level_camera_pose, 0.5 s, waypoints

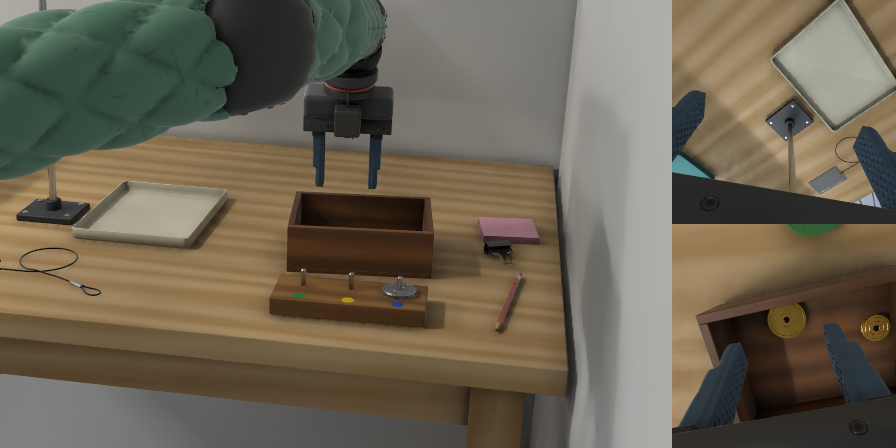R 29 442 1393, 1 98 17, 100 0 -5, 57. L -267 247 1575, 0 100 0, 46 0 -89, 110. Camera 536, 1 34 94, 100 -3 0
R507610598501598517600500495057 L433562644500600500546500411110

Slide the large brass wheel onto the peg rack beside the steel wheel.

R507629599501598517600500495057
